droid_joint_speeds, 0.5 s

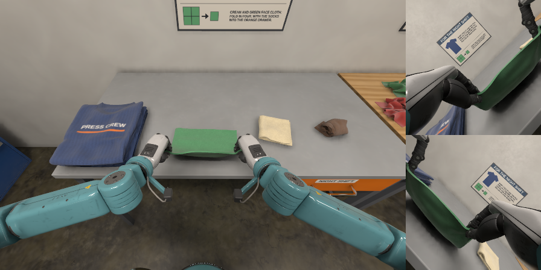R joints 26 39 -56 129 -19 -66 63, 463 -115 945, 51 10 -86, 84 16 52, 0, tips 15 40 125, 22 50 126, 4 49 125. L joints 38 44 -69 129 -18 -69 74, 464 114 945, 51 -10 -86, -84 17 -51, 0, tips 16 -38 125, 21 -49 125, 4 -47 125. Torso joints 345. Base. Head 0 49. Camera 134 0 1398, 66 0 -75, 0 -100 0

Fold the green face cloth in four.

[0.62, -0.11, 0.19, 0.02, 1.02, -0.57, -0.36, 1.00, 0.000, 0.000, 0.000, 0.000, 0.000, 0.000, 0.000, 0.000, 0.000, 0.54, -0.08, 0.27, 0.03, 1.11, -0.37, -0.40, 1.00, 0.000, 0.000, 0.000, 0.000, 0.000, 0.000, 0.000, 0.000, 0.000, 0.001, 0.000, 0.000, 0.000, 0.00, 0.00]
